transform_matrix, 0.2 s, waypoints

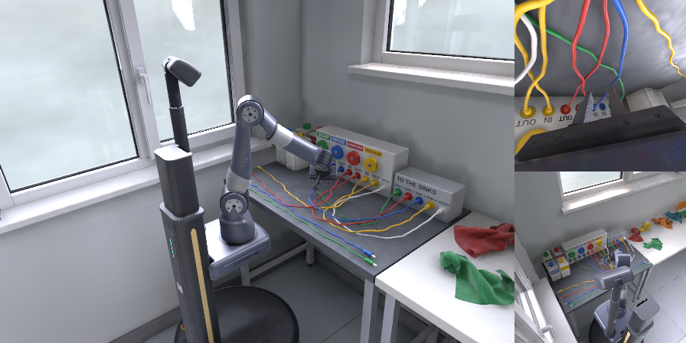R 461 -101 81, 51 44 -74, -66 75 -1, 28. Base. Camera -583 -1110 812, 51 75 -42, 81 -59 -6
matrix: -0.551 -0.662 0.508 0.461 -0.493 0.749 0.442 -0.101 -0.673 -0.007 -0.739 0.081; gripper: 0.028
base: 0.000 0.000 0.000

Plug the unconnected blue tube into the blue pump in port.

matrix: -0.488 -0.754 0.439 0.436 -0.560 0.657 0.505 -0.044 -0.670 0.000 -0.743 0.079
